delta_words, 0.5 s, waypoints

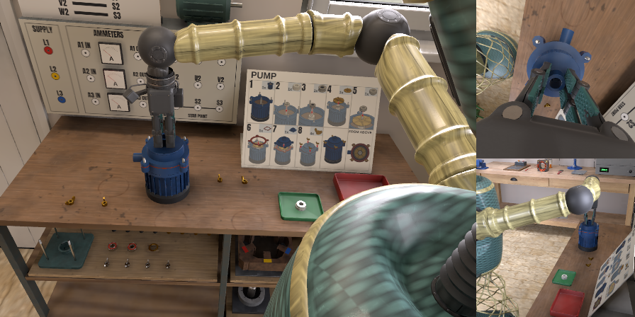R -149 510 724, 0 100 0, -9 0 100, 27. Base. Camera 693, 5 62 79, 100 -7 0

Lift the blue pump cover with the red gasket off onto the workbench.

R left 1 up 36 close 10 B500500500
